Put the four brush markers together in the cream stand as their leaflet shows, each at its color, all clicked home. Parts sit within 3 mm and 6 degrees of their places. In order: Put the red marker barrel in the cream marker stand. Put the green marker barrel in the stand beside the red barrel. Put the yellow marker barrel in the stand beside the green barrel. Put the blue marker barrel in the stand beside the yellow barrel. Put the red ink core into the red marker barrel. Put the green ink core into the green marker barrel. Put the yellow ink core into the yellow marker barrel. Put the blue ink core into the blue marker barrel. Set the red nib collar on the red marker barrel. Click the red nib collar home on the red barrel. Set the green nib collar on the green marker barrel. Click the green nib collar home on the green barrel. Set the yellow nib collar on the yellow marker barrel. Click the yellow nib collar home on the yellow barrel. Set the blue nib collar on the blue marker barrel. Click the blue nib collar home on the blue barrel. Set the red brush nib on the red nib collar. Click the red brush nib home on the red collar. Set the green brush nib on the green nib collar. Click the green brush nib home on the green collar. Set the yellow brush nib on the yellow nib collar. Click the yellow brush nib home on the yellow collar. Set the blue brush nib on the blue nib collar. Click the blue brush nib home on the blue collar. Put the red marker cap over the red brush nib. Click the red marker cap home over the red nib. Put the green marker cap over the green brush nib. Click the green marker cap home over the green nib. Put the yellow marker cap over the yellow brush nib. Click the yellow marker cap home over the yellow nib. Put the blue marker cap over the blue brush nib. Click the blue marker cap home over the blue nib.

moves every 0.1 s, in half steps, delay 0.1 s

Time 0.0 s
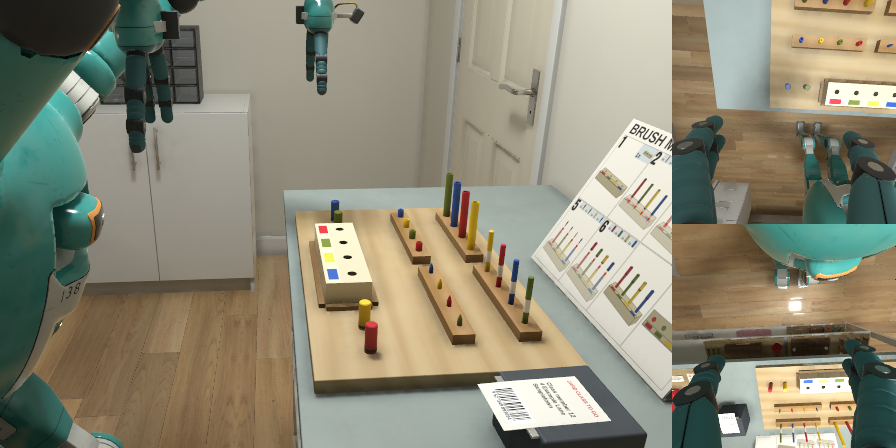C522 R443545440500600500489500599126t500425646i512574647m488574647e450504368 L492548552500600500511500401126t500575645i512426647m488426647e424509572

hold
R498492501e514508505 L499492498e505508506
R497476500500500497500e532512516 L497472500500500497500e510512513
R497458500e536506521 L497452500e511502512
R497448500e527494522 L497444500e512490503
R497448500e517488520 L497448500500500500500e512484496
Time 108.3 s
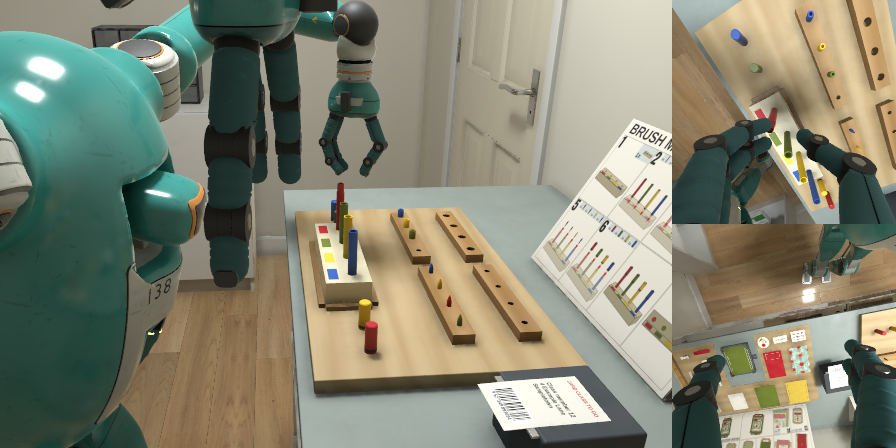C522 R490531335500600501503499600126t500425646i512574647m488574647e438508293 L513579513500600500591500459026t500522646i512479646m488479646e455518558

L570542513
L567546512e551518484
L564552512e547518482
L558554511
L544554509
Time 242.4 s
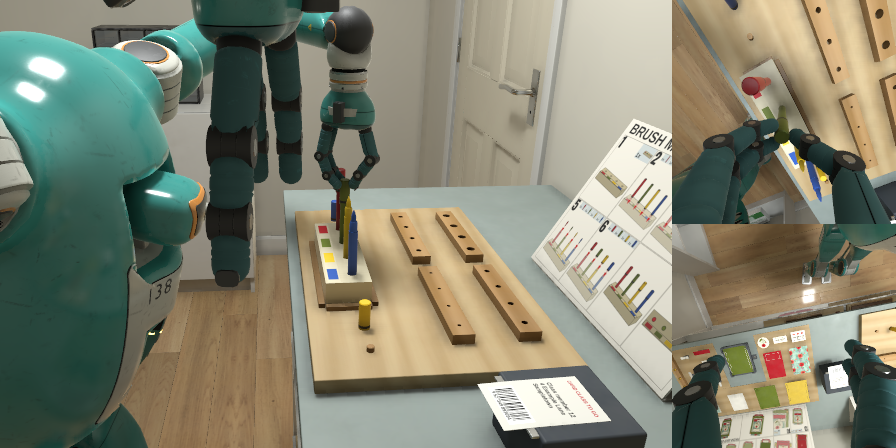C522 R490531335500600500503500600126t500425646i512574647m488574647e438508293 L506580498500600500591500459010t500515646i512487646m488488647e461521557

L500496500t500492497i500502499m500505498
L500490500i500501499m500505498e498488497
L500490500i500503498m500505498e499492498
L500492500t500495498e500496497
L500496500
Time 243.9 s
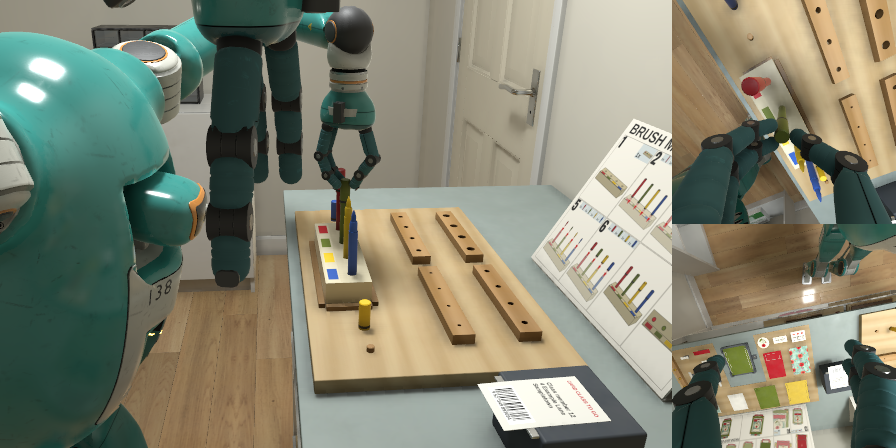C522 R490531335500600500503500600126t500425646i512574647m488574647e438508293 L506580498500600500591500459015t500516645i512483646m488486647e461520557

L500496500i500493500
L500488500t500507500i500495500
L502480499
L502470493i500499500
L502462483
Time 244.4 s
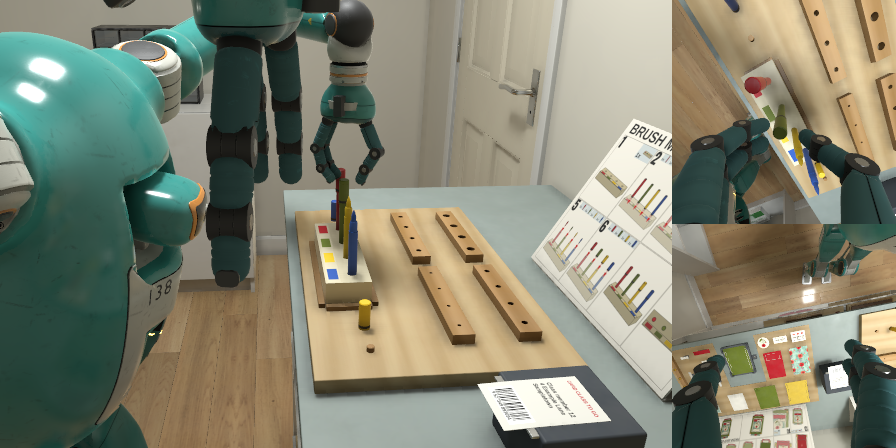C522 R489531335500600500503500600126t500425646i512574647m488574647e438508293 L506575497500600500591500459032t500525645i512476646m488476647e461519556

L506464458
L510472433
L512484416
L513492408
L512502403
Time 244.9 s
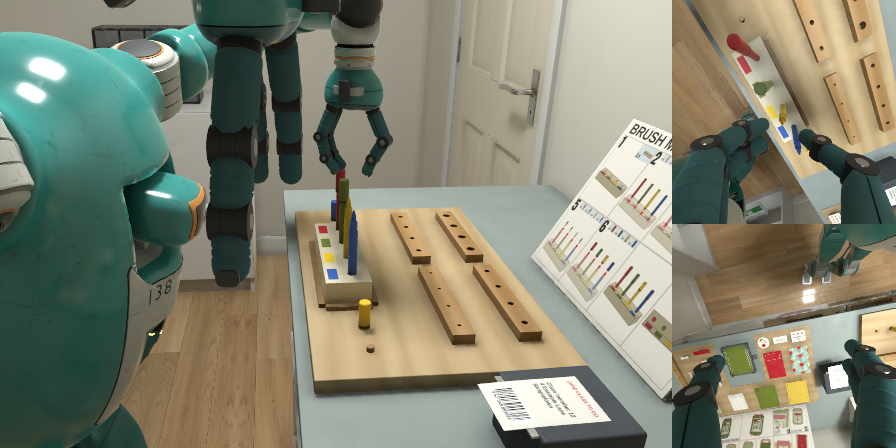C522 R490531335500600500503500600126t500425646i512574647m488574647e438508293 L509569479500600500591500459032t500525645i512476646m488475647e478520546

L514512405e577504430
L513526408e569506428
L512536413
L511552422
L510562430
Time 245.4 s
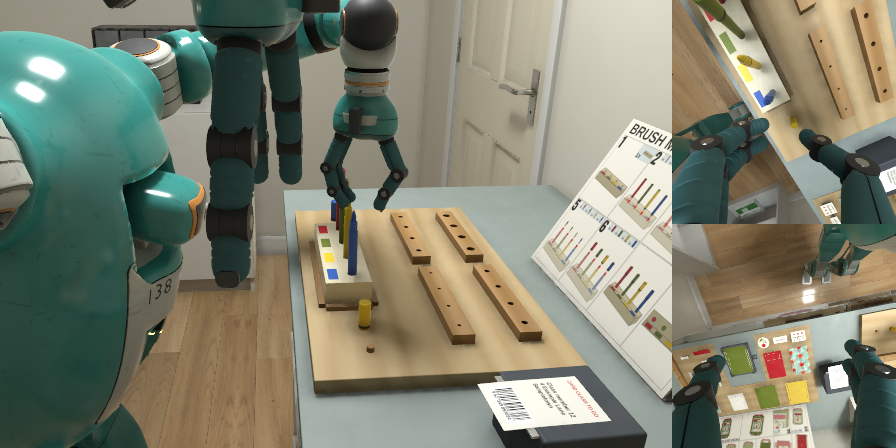C522 R490531335500600500503500600126t500425646i512574647m488574647e438508293 L512577455500600501591500459032t500525645i512476646m488475647e497523527

L508572447
L505576464
L502568479
L500556490
L502544499
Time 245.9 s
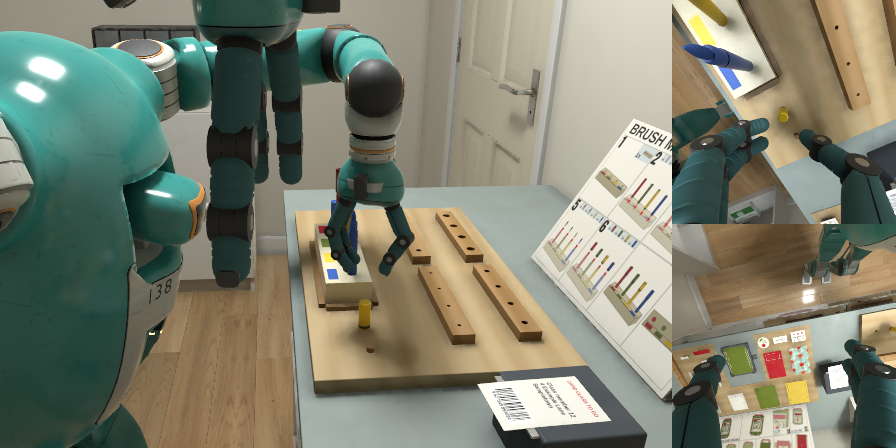C522 R490531335500600500503500600126t500425646i512574647m488574647e438508293 L513595446500600501591500459032t500525645i512476646m488475647e503534519

L500532500
L500520500
L500512500
hold
L500502500
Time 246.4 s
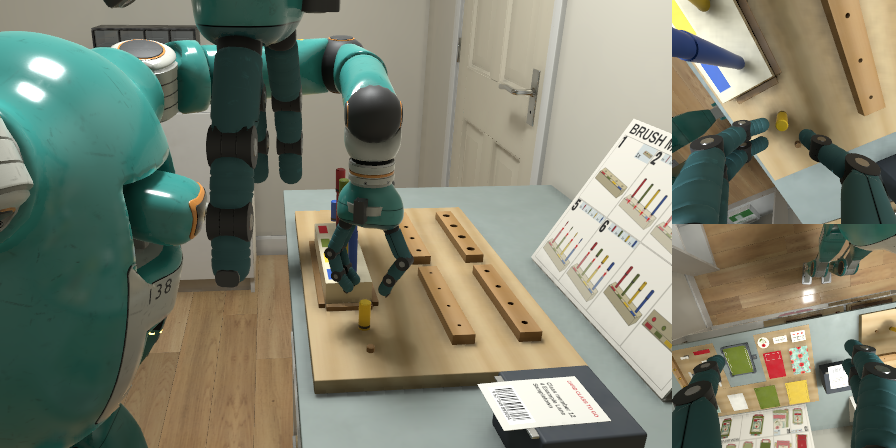C522 R490531335500600500503500600126t500425646i512574647m488574647e438508293 L513601445500600500591500459032t500525645i512476646m488475647e503537519

hold
hold
L500514500t500495500i500504500m500506500
L500528500
L500532500
L500526500t500495500i500504500m500506499
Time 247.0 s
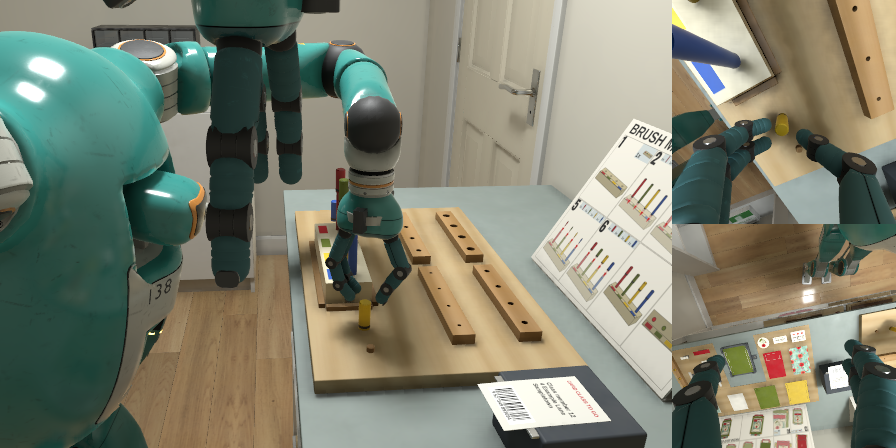C522 R490531335500600500503500600126t500425646i512574647m488574647e438508293 L513605445500600500591500459024t500521645i512479646m488480647e503540519

L498520501t500495500i500504500m500506500
L500512500t500495500i500504500
Lt500495500i500504500m500505500
Lt500495500i500504500m500505500
L500500500t500495500i500504500m500505500
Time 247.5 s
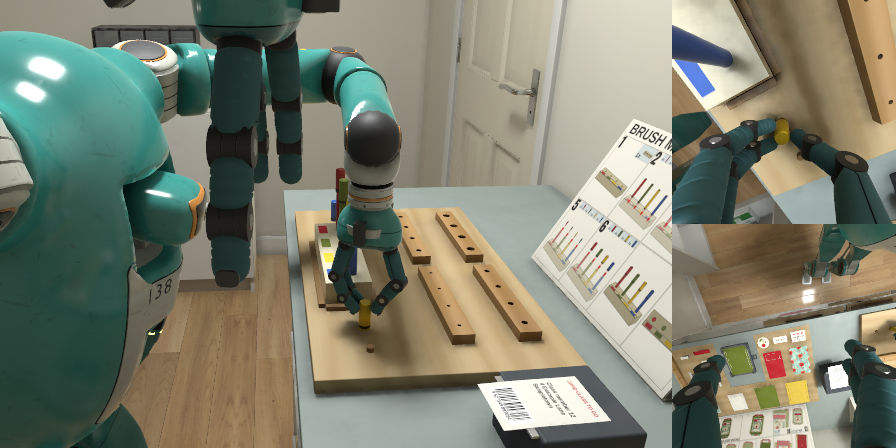C522 R490531335500600500503500600126t500425646i512574647m488574647e438508293 L513608445500600500591500459011t500514645i512484646m488487647e503541518

Lt500501500i500504500m500501500
Li500504500
Lt500498499i500499500m500503499
Lt500493498i500500499m500505499
Lt500490497i500502499m500506498
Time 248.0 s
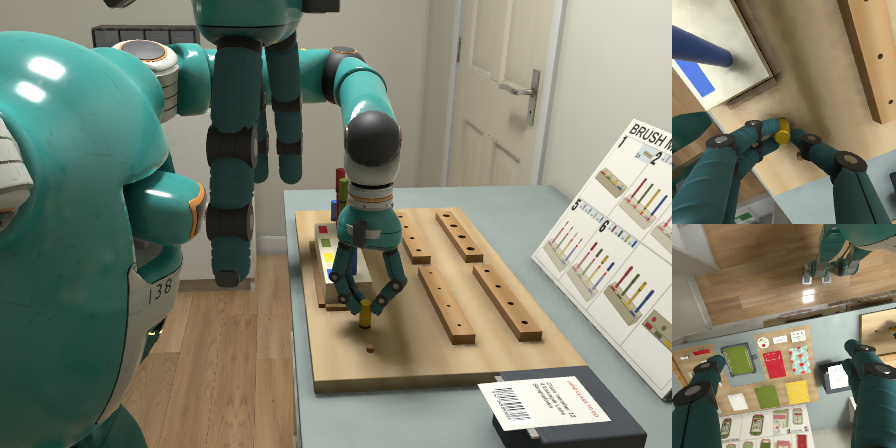C522 R490531335500600500503500600126t500425646i512574647m488574647e438508293 L513608446500600500591500459009t500514645i512486646m488488647e503541519

L500498500t500494498m500505498
L500492500i500504499m500506498
L500484500t500495498i500505498e500484500
L500470500
L500456500t500494498
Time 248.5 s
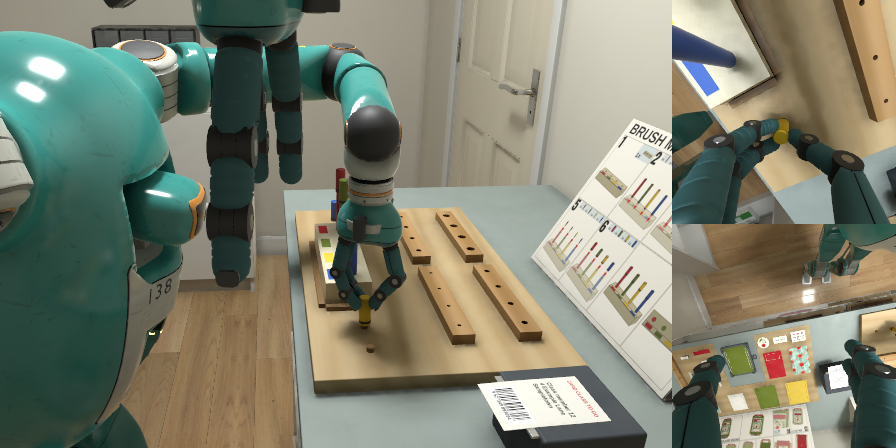C522 R490531335500600500503500600126t500425646i512574647m488574647e438508293 L513605445500600500591500459007t500512645i512487646m488489647e503538519

L500442503
L499430508
L498422517
L496422525
L494424535
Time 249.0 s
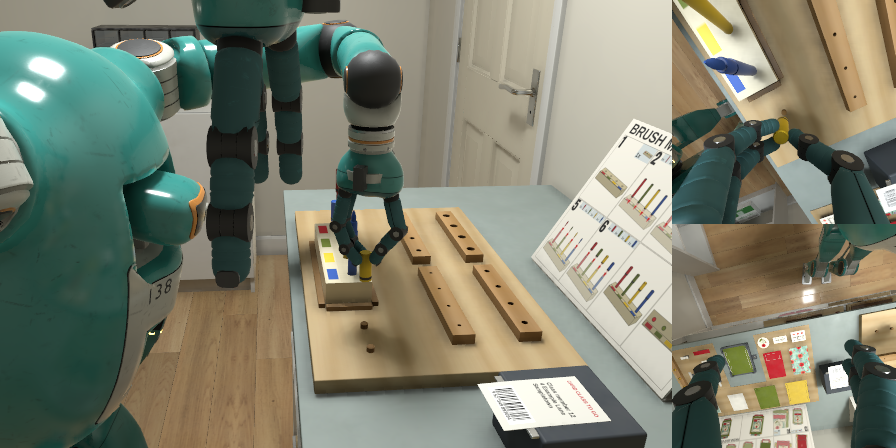C522 R490531335500600501503499600126t500425646i512574647m488574647e438508293 L513586449501600500591499459007t500512645i512487646m488489647e500528522

L492428543
L491436552
L490442557
L490448563e453466548
L489454568e447472552
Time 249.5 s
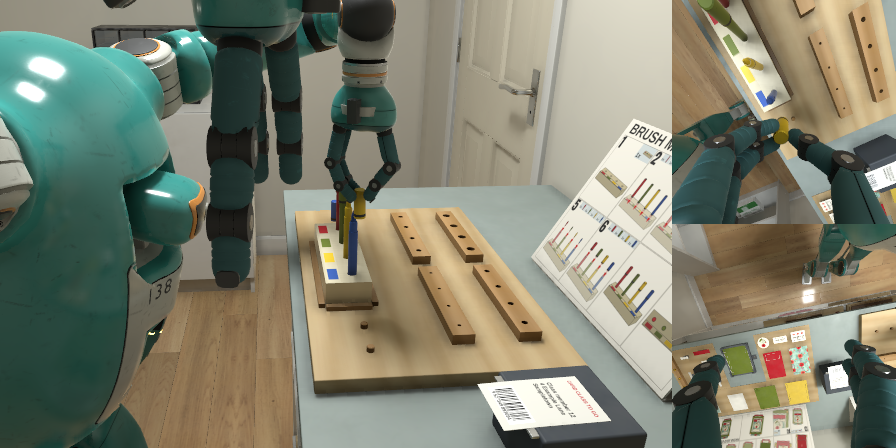C522 R490531335500600501503499600126t500425646i512574647m488574647e438508293 L510569463501600500591499459007t500512645i512487646m488489647e490519534

L487464572
L486476575
L489496566
L492512549
L496524525
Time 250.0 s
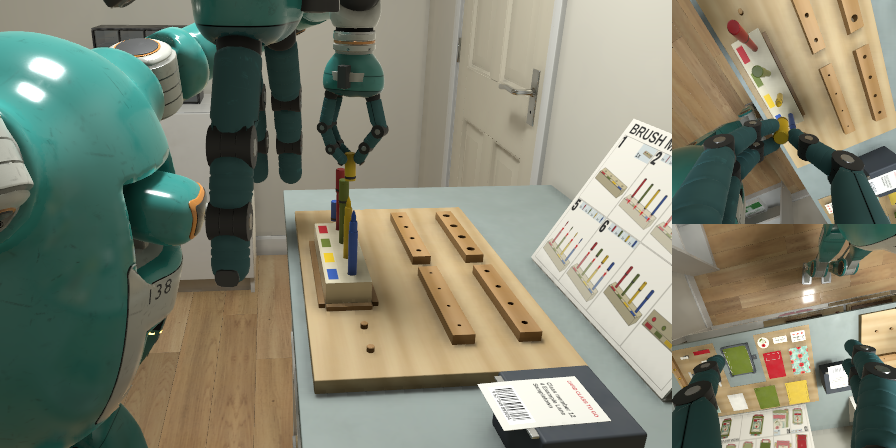C522 R489531335500600501503499600126t500425646i512574647m488574647e438508293 L507564481500600500591500459007t500512645i512487646m488489647e476518547

L500526507
L500520500
L499512498
L499506498
L500504500i500503499m500506497
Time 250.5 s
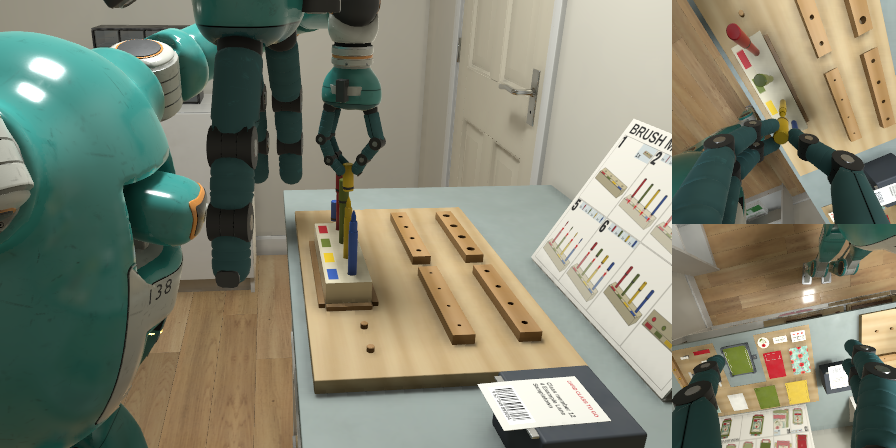C522 R490531335500600500503500600126t500425646i512574647m488574647e438508293 L507569482500600500591500459007t500512645i512487646m488489647e475519548

hold
hold
hold
L501502502
L501504502
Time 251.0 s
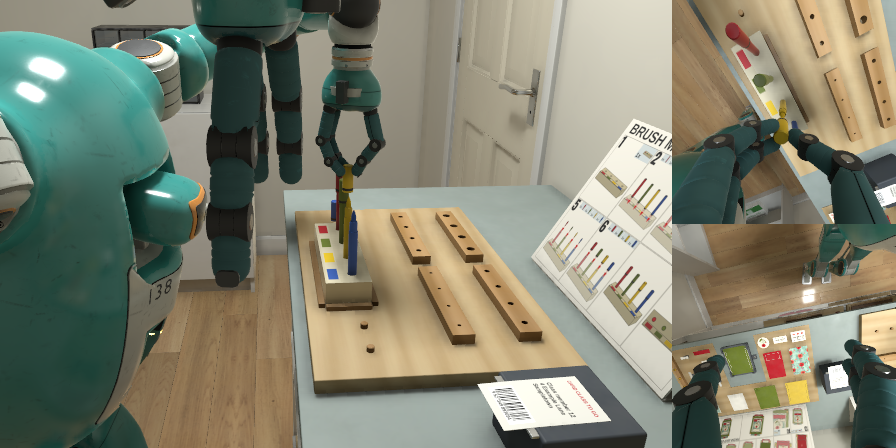C522 R490531335500600500503500600126t500425646i512574647m488574647e438508293 L507569482500600500591500459007t500512645i512487646m488489646e475519549

L501506502
L501508502
L501512502
L500516500
L500520500
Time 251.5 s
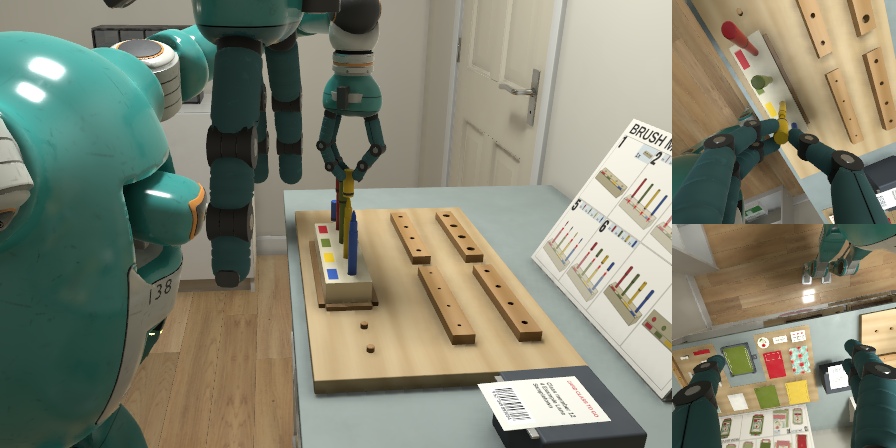C522 R490531335500600500503500600126t500425646i512574647m488574647e438508293 L507572482500600500591500459007t500512645i512487646m488489646e475520549

L500520500
L500520500
L500520500
L500520500
L500520500
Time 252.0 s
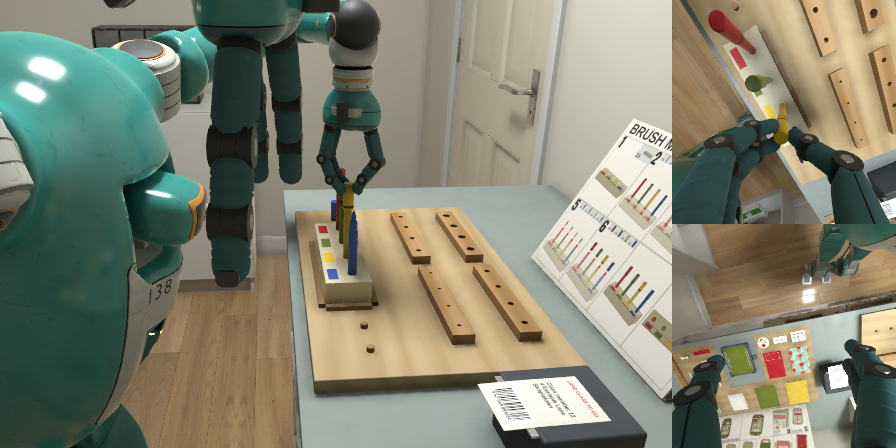C522 R490531335500600500503500600126t500425646i512574647m488574647e438508293 L507578482500600500591500459007t500512645i512487646m488489646e475522549

L502514499
L500508500
L500504500
hold
hold
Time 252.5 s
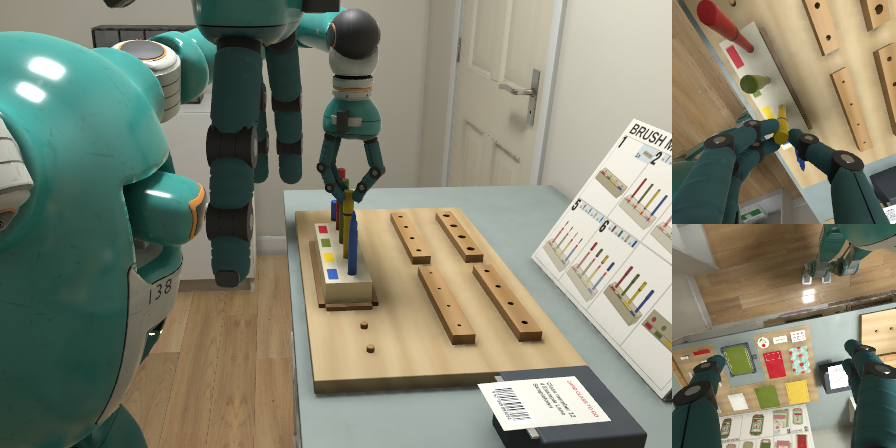C522 R490531335500600500503500600126t500425646i512574647m488574647e438508293 L507580482500600500591500459007t500512646i512487646m488489647e476523549

L500500500t500497499i500502499m500503499
Lt500501500i500501500m500500501
L500498500t500502500i500498500m500498500
Lt500503500i500497500m500497500
L500498500t500503500i500495500m500496499
L500494500t500508500i500491500m500491500
L500486500t500509500m500491500
L498480501i500495501
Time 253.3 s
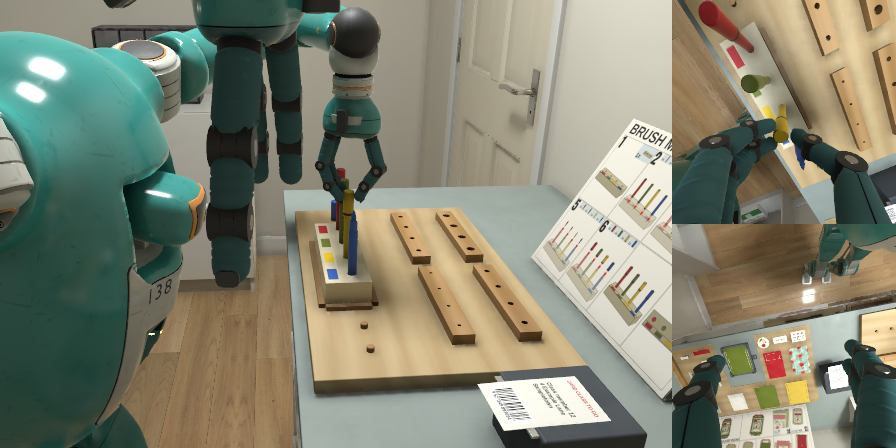C522 R490531335500600500503500600126t500425646i512574647m488574647e438508293 L507579482500600500591500459020t500519646i512480646m488483647e475523549

L492478503m500496500
L484482509
L475490514
L470498517
L478504511
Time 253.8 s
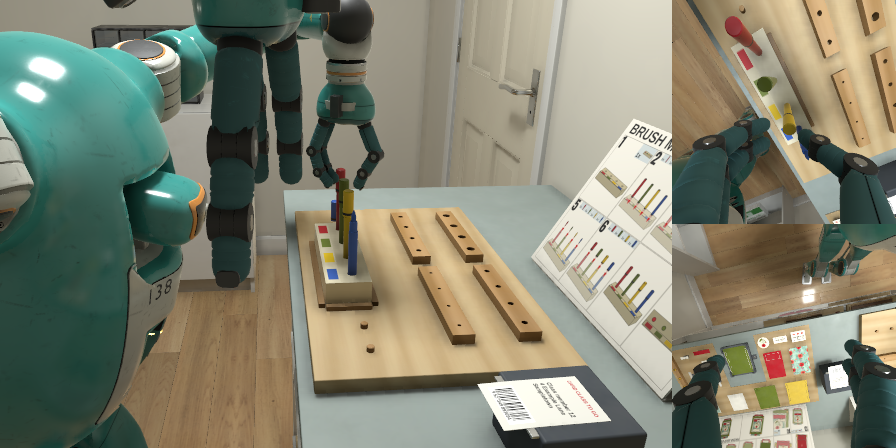C522 R490531335500600500503500600126t500425646i512574647m488574647e438508293 L503574484500600500591500459030t500524646i512477647m488477647e470520552

L492508503
L500510500
L500514500e498498501
L497518502
L495522504
